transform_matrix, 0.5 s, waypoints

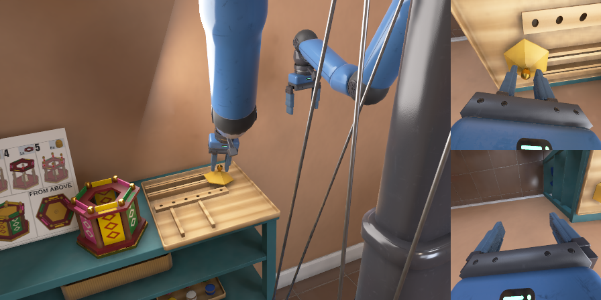R 554 -264 1018, 0 0 -100, 0 100 0, 94. L 576 52 861, 25 8 -97, 31 94 16, 36. Base. Camera -410 458 1450, 82 -36 -44, -42 -91 -5
right matrix: -1.000 0.000 0.000 0.554 0.000 1.000 0.000 -0.264 0.000 0.000 -1.000 1.018; gripper: 0.094
left matrix: -0.919 0.307 0.247 0.576 0.336 0.938 0.083 0.052 -0.206 0.160 -0.965 0.861; gripper: 0.036
base: 0.000 0.000 0.000

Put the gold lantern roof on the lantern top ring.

left matrix: -0.919 0.307 0.248 0.576 0.336 0.938 0.083 0.052 -0.207 0.159 -0.965 0.859; gripper: 0.000
